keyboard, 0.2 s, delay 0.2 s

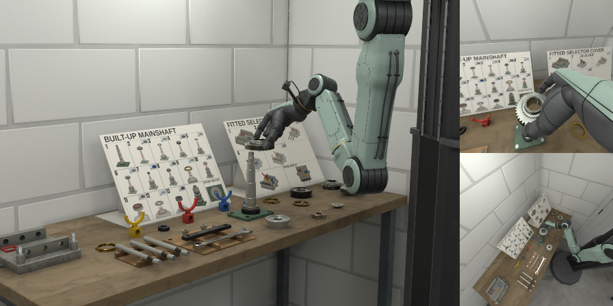R 99 306 1926, -55 82 -17, -30 0 96, 60, tips 19 3 149, 19 109 150, 8 54 76, -13 52 67. Base. Camera 1362, 0 17 98, 100 0 0

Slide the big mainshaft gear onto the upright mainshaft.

> a4 f33 s1 x15
